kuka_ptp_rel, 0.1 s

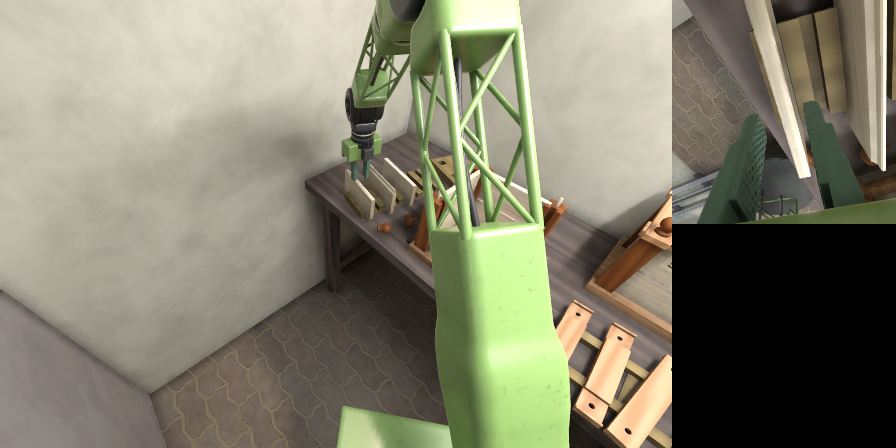R joints -20 39 101 0 40 -16, 819 269 123, 0 0 -100, 59 -81 0, 31. Torso joints 560. Base. Camera 20 208 723, 69 12 -71, 17 -99 0

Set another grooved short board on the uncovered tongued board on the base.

PTP_REL {A1 0.00, A2 0.22, A3 0.05, A4 0.00, A5 -0.25, A6 0.00}
